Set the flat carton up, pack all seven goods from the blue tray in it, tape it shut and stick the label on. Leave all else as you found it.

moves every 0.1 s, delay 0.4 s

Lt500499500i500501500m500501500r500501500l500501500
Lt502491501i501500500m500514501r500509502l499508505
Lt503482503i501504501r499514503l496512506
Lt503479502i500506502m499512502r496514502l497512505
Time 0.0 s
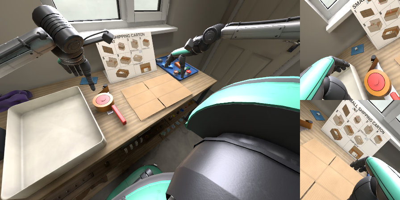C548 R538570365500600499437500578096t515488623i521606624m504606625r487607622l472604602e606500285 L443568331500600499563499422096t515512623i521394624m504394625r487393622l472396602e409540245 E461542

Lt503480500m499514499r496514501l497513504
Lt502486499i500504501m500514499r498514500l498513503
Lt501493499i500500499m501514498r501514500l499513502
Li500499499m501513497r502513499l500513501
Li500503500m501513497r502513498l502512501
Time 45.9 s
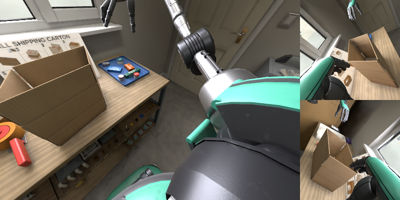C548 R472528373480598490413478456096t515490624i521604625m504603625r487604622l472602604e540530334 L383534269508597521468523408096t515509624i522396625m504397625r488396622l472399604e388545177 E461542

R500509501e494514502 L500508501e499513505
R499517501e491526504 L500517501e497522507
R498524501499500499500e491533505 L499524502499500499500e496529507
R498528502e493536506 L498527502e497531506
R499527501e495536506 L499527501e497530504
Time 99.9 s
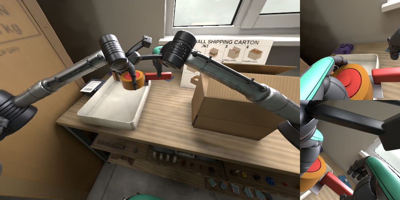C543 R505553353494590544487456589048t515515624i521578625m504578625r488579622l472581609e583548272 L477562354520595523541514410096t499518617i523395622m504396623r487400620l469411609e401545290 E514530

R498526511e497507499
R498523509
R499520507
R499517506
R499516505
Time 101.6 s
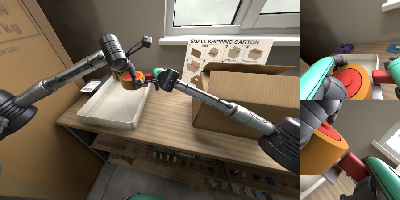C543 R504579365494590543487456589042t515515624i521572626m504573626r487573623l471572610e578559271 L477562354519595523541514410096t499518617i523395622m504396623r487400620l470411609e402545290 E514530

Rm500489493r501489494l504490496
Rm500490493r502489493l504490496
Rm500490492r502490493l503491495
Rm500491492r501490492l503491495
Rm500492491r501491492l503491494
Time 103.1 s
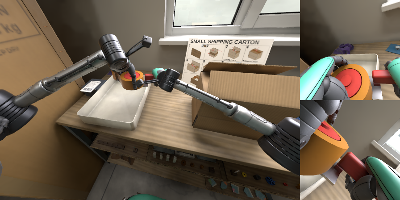C543 R504579365494590543487456589000t522555613i521565626m505529589r492525588l481529588e578559271 L477562354519595523541514410096t499518617i523395622m504396624r487400620l470410609e401545290 E514530

Rt501512490m500501495r499501496
Rr499501496
Ri499491498m500501495r500501496
Ri499488497r500501496 L501499499t499485504i499513502m500509500r501509501
Lt499495502i500504501m500503500r500503500l500501500
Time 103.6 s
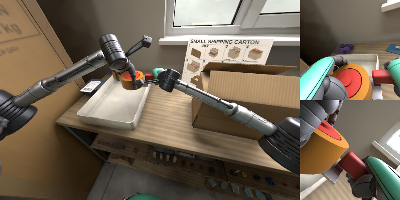C543 R504579365493590543486456589000t524566607i522570626m505529582r492524579l483526581e578559271 L477562354520595523541514410096t498518617i523395622m504396623r487400620l470410609e401545290 E514530

Lt500501500i500499500m500499500r500499500l500499500
Lt501501499i500499499m500499500r500499500
Lt500502499i500499499m500499500r500499500l500497500
Lt500501499i500499498m500499500r500499500l500497499
Lt503503498i499491495m500493498r501493501l501494497
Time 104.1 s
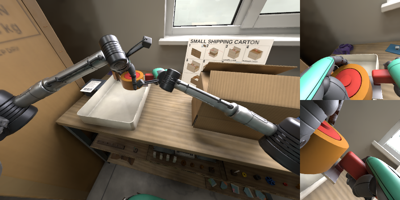C543 R504579365493590543486456589000t524565607i521568626m505530580r492526574l483526581e578559271 L478563354520595524541514410096t498520616i523393621m504394623r487398619l469410608e401545290 E514530

Lt507507499i498482489m500487493r501488497l501492496
R500497499 Lt513506500i498484491m500487493r501486494l499481489
L500499499t513502501i499492496m500494496l499477485
Lt511499501i500500501r500495497l502482487
Lt505499501i500503503m500501501l503493494
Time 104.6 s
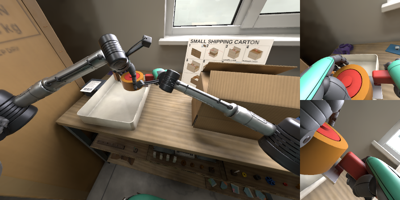C543 R504579365494590544486456589000t523565606i521568626m505530580r492526574l483526581e578559271 L478562354520595523541513410096t500523614i523386617m504389622r487392620l470406608e401545290 E514530

Lt502499499i500504503l502498498
Lt499499499i500504503
Li500504503
hold
hold
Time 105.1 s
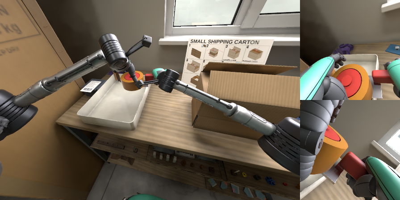C543 R504579365495590544486456589000t523565606i521568626m505530580r492526574l483526581e578559271 L478562354520595523541514410096t516526616i521377613m504380617r488380614l472384593e402545290 E514530

hold
L499496498
L496480494
L493464491
L492456489
L492455490
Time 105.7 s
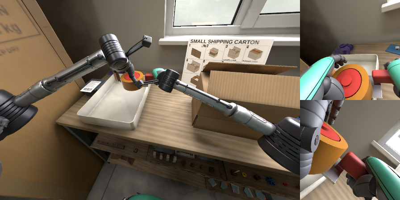C543 R504579365495590544486456589000t523565606i521568626m505530580r492526574l483526581e578559271 L478562354520595523541513410096t515525616i521381616m504380617r488380614l472383593e402545290 E514530

L494455492e505481505
L496458494e505481505
L498473496
hold
hold
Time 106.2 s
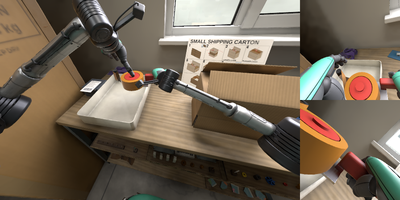C543 R504579365495590544486456589000t523565606i521568626m505530580r492526574l483526581e578559271 L474542350520595524541514410096t515525616i521381616m504380617r488380614l472383593e401539291 E514530

hold
hold
R498477501502499501500 L501495488500501500500t500499501i500502502m500503502r500503502l500503503e496494497
R496456504505499501500 L501491477500502500500t500493505i500508506m500509506r500508505l500508507e493486494
R494443504507500501500 L501488472500503500500t500489507i500513508m500513508r500512507l500512509e492484493
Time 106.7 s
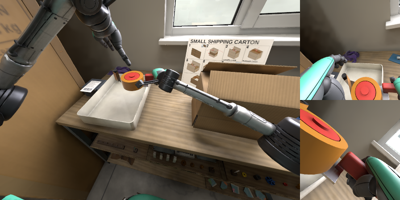C543 R504579365495590544486456589000t523565606i521568626m505530580r492526574l483526581e578559271 L473533349520595523541514410096t515525616i521381616m504380617r488380614l472383593e403534293 E514530

R494446503507500502500 L502489472i500515507m500513505r500512506l500511507e493485494
R495447504506499502500 L502489474500503500500t501492503i500516504m500513502r500511503l500509506e493485493
R496448505506499502500 L502490474499503501500t500490503m500511501r500510501l500507504e492484492
R495447505507500502500 L501490473499503501500t500489502m500506500r500505500e493485492
R496447505507500502500 L502489473499503500500t500498501i500501500m499500500r500504500e495485493
